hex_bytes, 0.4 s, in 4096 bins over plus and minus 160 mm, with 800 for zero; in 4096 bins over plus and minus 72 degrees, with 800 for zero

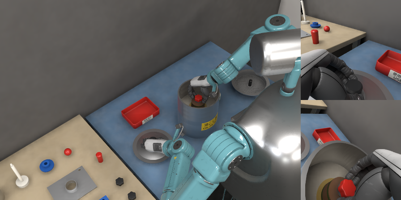R 133 1109 1002, 1 100 0, -78 1 63, 37, tips 15 21 124, 21 73 126, 4 73 125. L -66 1236 882, -7 71 70, 100 0 10, 23, tips 15 -28 124, 21 -66 125, 4 -65 124. Base. Camera 1283, -5 74 67, 100 6 0

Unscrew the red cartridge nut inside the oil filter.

8068017F980B817CFE9D0800800800800800800800800800800800800800800800E86800800800800800800800800800800800800
